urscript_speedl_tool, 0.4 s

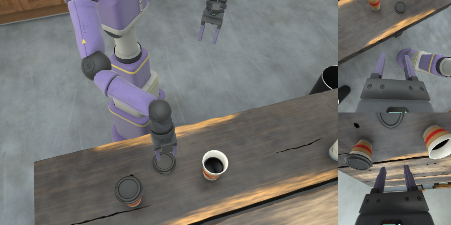R -16 772 324, 9 95 -29, 96 -1 27, 40. L 128 661 712, -22 77 -60, -94 -1 34, 40. Camera 1746, -1 85 53, 100 1 0

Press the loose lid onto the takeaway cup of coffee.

speedl(in_tool([0.021, -0.001, 0.064, 0.02, 0.00, -0.01]), a=5) # right
rq_move(105) # right
speedl(in_tool([-0.044, -0.002, 0.052, 0.00, 0.00, 0.00]), a=5) # left
rq_move(105) # left
